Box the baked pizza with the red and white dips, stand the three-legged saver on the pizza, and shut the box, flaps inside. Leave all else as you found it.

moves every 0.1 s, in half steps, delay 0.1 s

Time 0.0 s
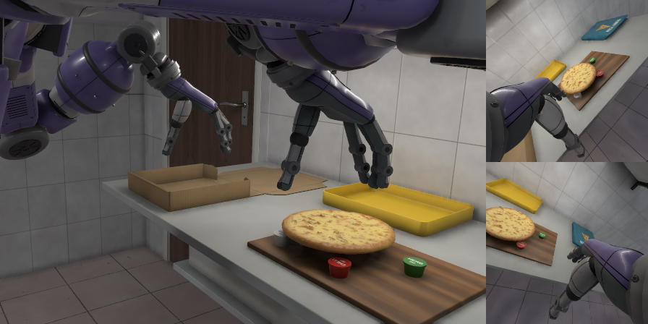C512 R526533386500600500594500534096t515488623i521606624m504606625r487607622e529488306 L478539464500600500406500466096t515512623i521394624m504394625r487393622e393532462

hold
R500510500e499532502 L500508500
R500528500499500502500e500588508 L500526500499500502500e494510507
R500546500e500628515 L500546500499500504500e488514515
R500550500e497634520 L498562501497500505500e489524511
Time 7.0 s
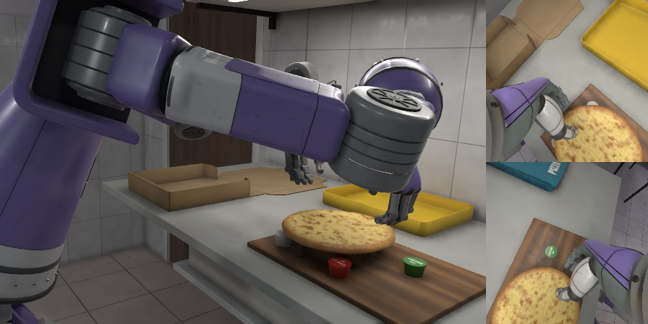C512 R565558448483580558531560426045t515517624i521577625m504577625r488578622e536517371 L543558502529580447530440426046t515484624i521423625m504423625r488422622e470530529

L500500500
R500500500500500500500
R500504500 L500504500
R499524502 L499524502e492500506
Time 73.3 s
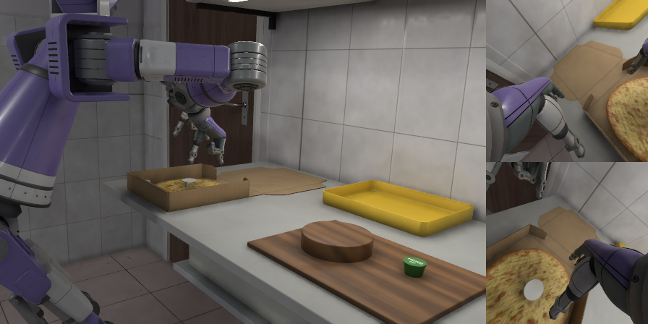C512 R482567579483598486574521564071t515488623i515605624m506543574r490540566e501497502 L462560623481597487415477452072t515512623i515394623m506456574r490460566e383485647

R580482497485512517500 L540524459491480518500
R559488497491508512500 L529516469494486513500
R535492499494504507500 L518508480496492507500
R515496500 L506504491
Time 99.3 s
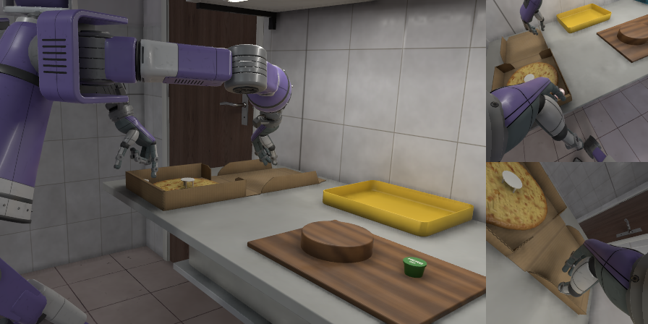C512 R523571593538592512444513582022t515528625i521565626m504565625r488566622e501501502 L433566533492589455421467448060t515504625i515403625m506456574r490460566e378488601

R516542502504500493500 L488536491
R518552503505498491500 L489546493
R517550505506498493500 L496548499
R515542504505500495500 L505542503e500544500
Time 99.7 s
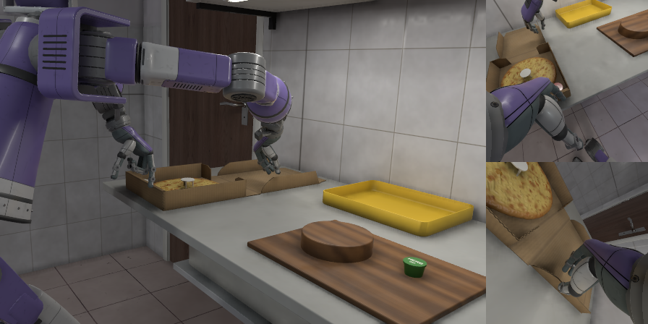C512 R527581594543589515444513582022t515528625i521565626m504565625r488566622e500508503 L431575532492589455421467448060t515504625i515403625m506456574r490460566e378496601

R515534506503500495500 L511534507e493546502
R515528506 L512518509e493530502
R512528503501500496500 L514506510e498510501
R506514502 L509500506e500498500
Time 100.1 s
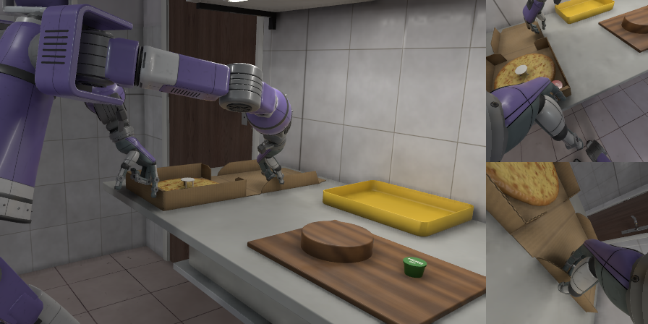C512 R530587595545588516444513582022t515528625i521565626m504565625r488566622e498512506 L433580534492589455421466448059t515504625i515404626m506456574r490460566e378503601

R502506501
hold
L502500501
Rt500504500i500496500m500498500r500497500 Li500498500
Rt500506500i500494500m500495500r500495500
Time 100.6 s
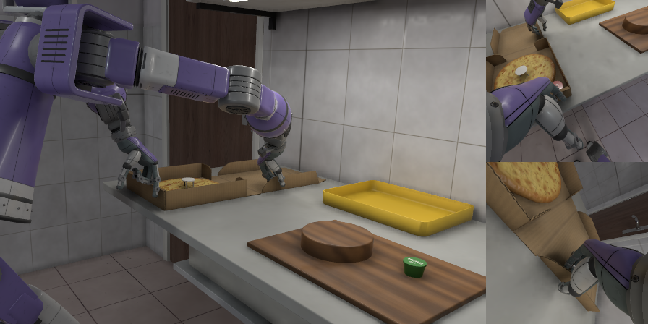C512 R530588595546587517445514582022t515528625i521565626m504565625r488566622e498513506 L434580534492589455421467448059t515504625i515404626m506456574r490460566e378502601

Rt500506500i500494500r500495500 Li500497500
Rt500506500i500494500m500495500r500495500 Li500498499
Rt500505500i500494500m500495500r500495500
Rt500505500i500493500m500495500r500495500
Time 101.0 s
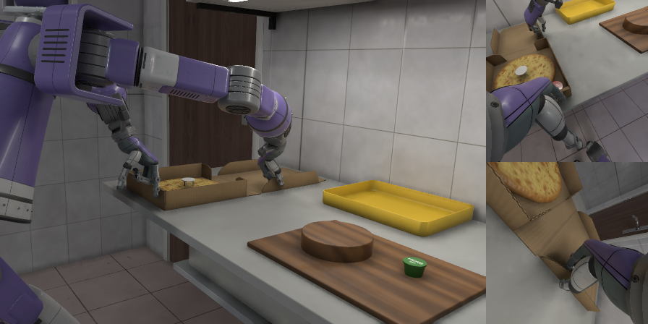C512 R530588595546587517445514582007t515536625i521557626m504559625r488559622e498513506 L434580534492589455421467448059t515504625i515404626m506456574r490460566e378502601

Rt500505500i500496500m500495500r500495500 Li500497499
Rt500506500i500499499m500495500r500495500
Rt500503499i500498499m500497500r500495500
Rt501509496i499491497m500499498r500494500
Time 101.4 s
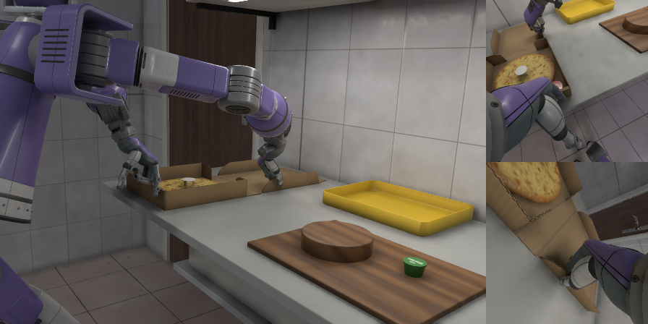C512 R530588595546587517445514582000t515539626i521555626m504554626r488553622e498513506 L434580534492589455421467448059t515504625i515404625m506456574r490460566e378502601

Rt502517493i499487496m500497498r500497499
Rt503523490i498485494m500496497r501496498 Li500497500
hold
Rt502522491
Rm501498499r500497499 Li500498499
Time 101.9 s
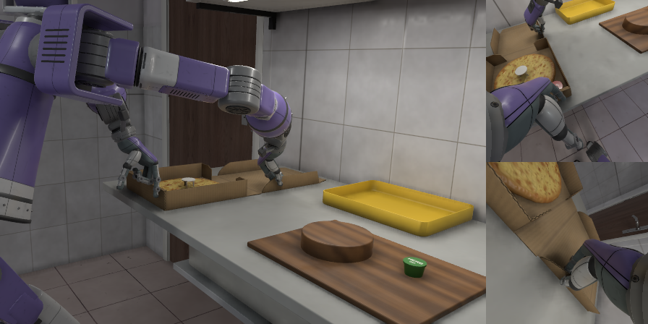C512 R530588595546587517444513582000t514539624i519553626m504553624r487551622e498513506 L434580534492589455421467448060t515504625i515402625m506456574r490460566e378502601

hold
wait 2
R501496498
R495476495502498499500 Li499498500
R490456491503498497500
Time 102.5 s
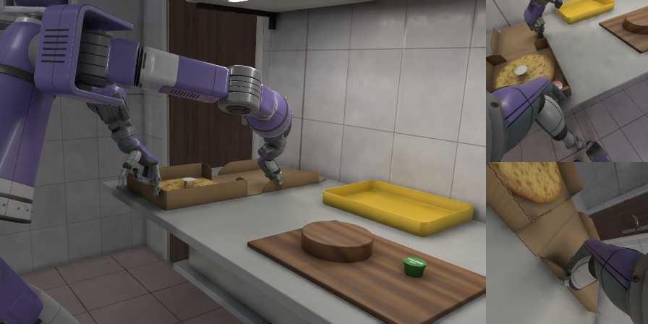C512 R530587595546587517444514582000t514539624i519553626m505553624r487550622e499512505 L434580534492589455421467448060t515504625i515402625m506456574r490460566e378502601

R482448489503500495500e515454469
R479448486503500497500e513452468
R474450483503500497500 Li500499499
R468456479503500495500
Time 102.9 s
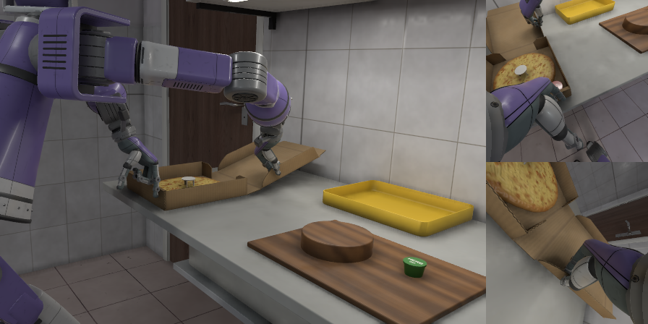C512 R526575592550584520444513582000t514539625i519553626m505552624r487550622e502502497 L434580534492589455421467448059t515504625i514404626m506456574r490460566e378502601

R462458473505498489500i501487495m499499500r501496498 Li501497499
R453462469505496483500
R445466465507496481500 Li501495499
R444472462508496479500r500498499
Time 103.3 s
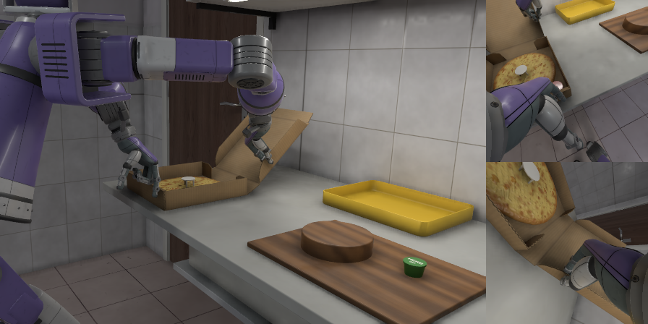C512 R518567587558578525444516581000t515539625i521553626m504552624r488549621e503497486 L434580534492589455421467448059t515504625i515404626m506456574r490460566e378502601

R444478462508496477500 Li500495499
R442486462508496477500
R447496465509494475500
R453502467512492470500
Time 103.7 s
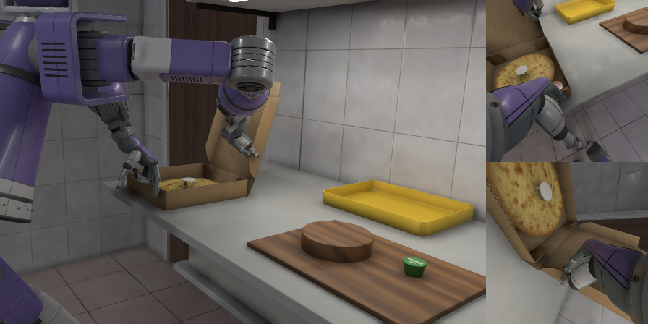C512 R507563578569565531444520581000t516540624i521554626m504552624r487549621e503501476 L434580534492589455421467448060t515504625i515402625m506456574r490460566e378502601

R458508470511492468500t500521491i499484493
R458512472511492468500
R462514473510490470500
R466518474510490472500t498520492i496485495m501498499 Li501497499
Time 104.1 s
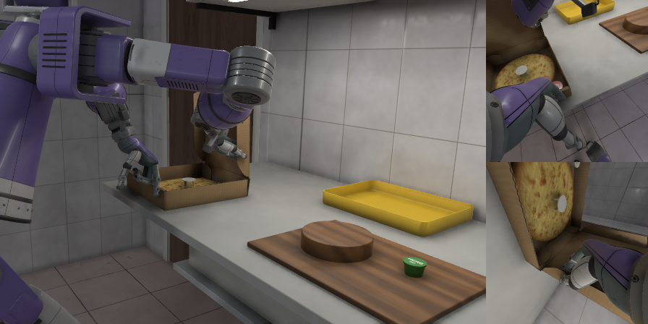C512 R498564572580543541445526580000t518540625i525555627m504552624r487548620e502507472 L434580534492589455421467448060t515504625i515402625m506456574r490460566e378502601

R469520477507492473500
R470520482507492475500i495484494
R474520483506490477500e498518508
R476522483506490477500
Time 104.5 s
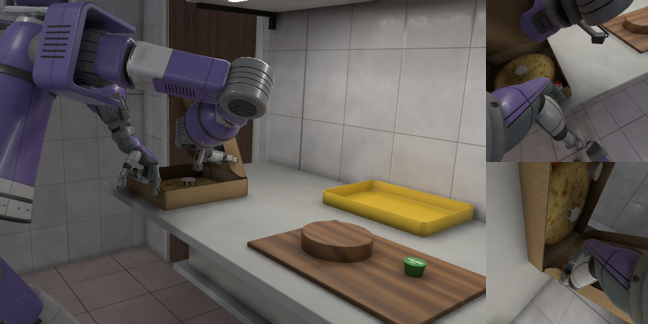C512 R492566568584524548446531578000t516540625i520555627m505551624r487548620e501511472 L434580534492589455421467448059t515504625i515404625m506456574r490460566e378503601

R479522486508492479500i500483493
R482524489507492483500 Li501494499
R484526490505492483500
R486524490505492483500 L502498501i501492498
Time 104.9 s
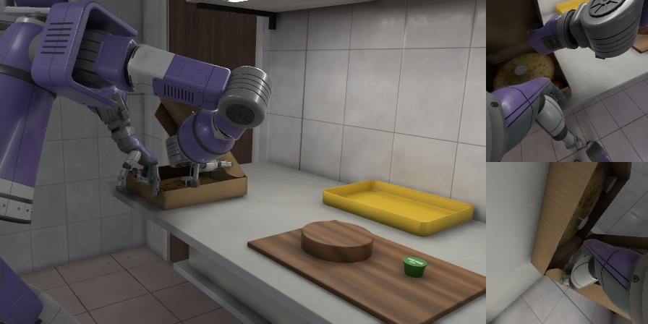C512 R490570566584508554446533578000t516541625i520555627m505551623r487548620e501516473 L434580534492589455421467448058t515504625i515406626m506456574r490460566e378503601

R487516494t498520491 L495490497i501491498
R491508495499498496500 L488482492i501490498
R494504498 L486478490i501490498
L486482490i500494498
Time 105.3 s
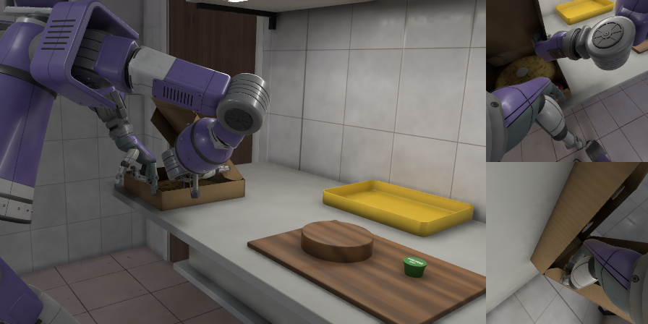C512 R488572565582501557447535577000t516541624i520555627m505551623r487548620e500518473 L432577532492589455421467448061t515504625i516400625m506456574r490460566e377501602

Rt497520492 L491490494i500499499
Li499504501
Li499506502
hold
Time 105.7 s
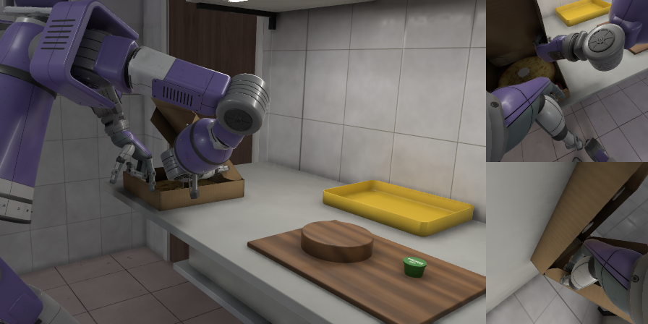C512 R488572565582501557446535577000t516540625i520555627m505551623r487548620e500518473 L430575531492589455421467448061t515504625i515400625m506456574r490460566e377501602

hold
L501498502498496501500
L506494510493486504500
L511488520486474507500e470524513
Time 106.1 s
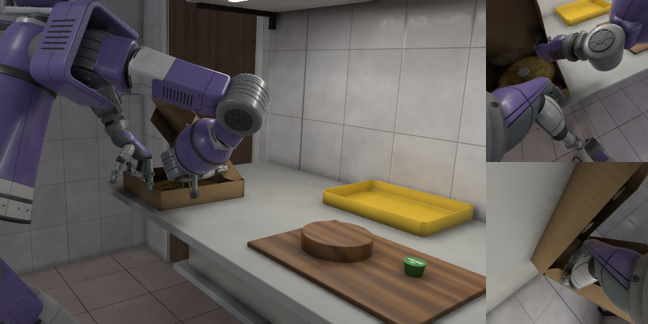C512 R488572565582501557446535577000t516540625i520555627m505551623r487548620e500518473 L431575532493588453423465447060t515504625i515402626m506456574r490460566e376501602

L516484533477462510500e452542516
L516480548467452516500e437550518
L511478561459444522500e423556519
Rt496520491 L500476577452436524500e408562512
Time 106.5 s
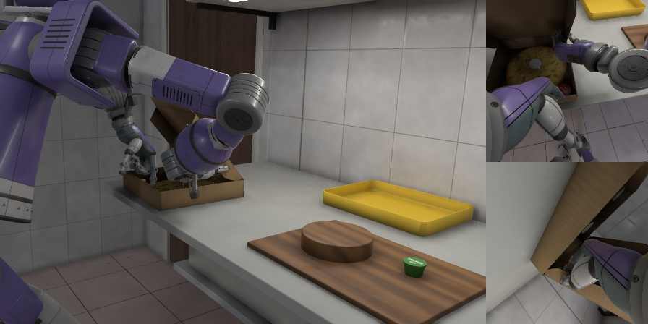C512 R488572565582501557446535577000t516540625i520555627m505551623r487548620e500518474 L434570539502576436446447435060t515504625i515402626m506456574r490460566e363511606

L484474589445432527500e395562507
L469474601439432527500e387558497
L454472608435436526500e383550487
L439470610436440522500e382538478
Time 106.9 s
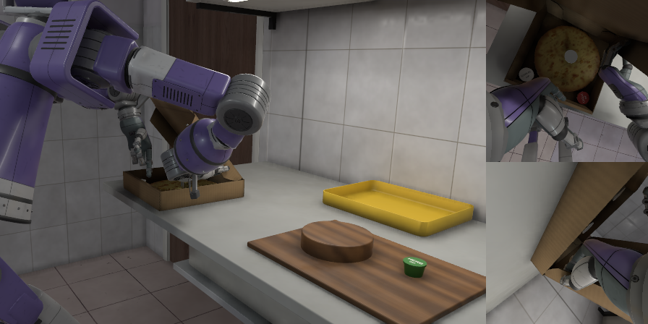C512 R488572565582501557446535577000t515540624i520555627m505551623r487548620e500518473 L431563559528546416492414450060t515504625i515402626m506456574r490460566e339523606

L427468609438444516500e385526473
L422464603441450511500e396514470
L421460593450456507500e407504469
L427460580460462504500e423496471
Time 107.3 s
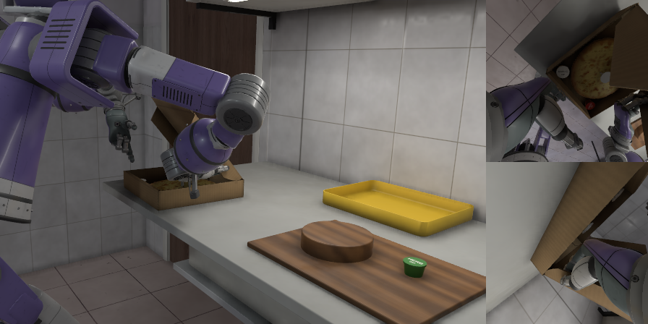C512 R488572565582501557446535577000t515540624i520554627m505551623r487548620e500518474 L416554582559513421514401494060t515504625i515402626m506456574r490460566e315527599

L437466564469472500500e440494476
L452472547478480498500e458492480
L472482526488488499500e475496487
L489494510494496500500e491498495
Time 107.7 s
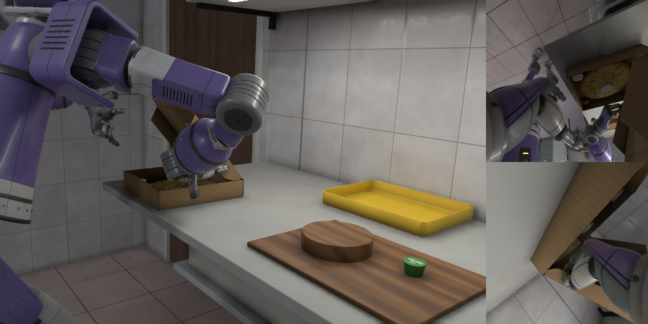C512 R488572565582501557446535577000t515540624i520554627m505551623r487548620e500518474 L404547595574498433513402518060t515504625i515402626m506456574r490460566e305525595

hold
L502500501
hold
hold
